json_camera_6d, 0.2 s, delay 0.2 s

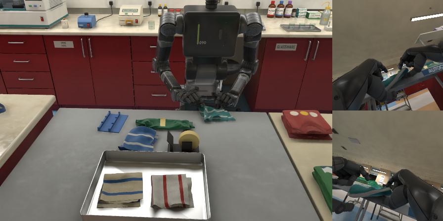R 183 -18 1415, 51 70 -50, -2 -57 -82, 15, tips 15 25 124, 16 68 125, 6 43 74, -10 40 66, -21 39 59. L 256 -17 1451, -55 62 -56, 1 67 74, 41, tips 15 -8 124, 15 -86 125, 6 -43 74, -10 -41 66, -21 -39 60. Base. Camera 1520, 0 -86 -51
{"right": {"position": [0.183, -0.018, 1.415], "rotation": [0.858, -0.429, 0.282, -0.015, -0.571, -0.821], "gripper": 0.015, "thumb": [0.015, 0.025, 0.124], "index": [0.016, 0.068, 0.125], "middle": [0.006, 0.043, 0.074], "ring": [-0.010, 0.040, 0.066], "little": [-0.021, 0.039, 0.059]}, "left": {"position": [0.256, -0.017, 1.451], "rotation": [-0.836, -0.403, 0.372, 0.008, 0.669, 0.743], "gripper": 0.041, "thumb": [0.015, -0.008, 0.124], "index": [0.015, -0.086, 0.125], "middle": [0.006, -0.043, 0.074], "ring": [-0.010, -0.041, 0.066], "little": [-0.021, -0.039, 0.060]}, "base": [0.000, 0.000, 0.000]}

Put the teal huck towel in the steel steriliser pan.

{"right": {"position": [0.183, -0.019, 1.416], "rotation": [0.858, -0.438, 0.268, -0.015, -0.543, -0.840], "gripper": 0.000, "thumb": [0.016, 0.045, 0.120], "index": [0.017, 0.050, 0.121], "middle": [0.006, 0.043, 0.068], "ring": [-0.010, 0.040, 0.061], "little": [-0.020, 0.039, 0.055]}, "left": {"position": [0.255, -0.015, 1.448], "rotation": [-0.837, -0.403, 0.371, 0.008, 0.669, 0.744], "gripper": 0.041, "thumb": [0.015, -0.009, 0.124], "index": [0.015, -0.085, 0.125], "middle": [0.006, -0.043, 0.074], "ring": [-0.010, -0.041, 0.066], "little": [-0.021, -0.039, 0.060]}, "base": [0.000, 0.000, 0.000]}
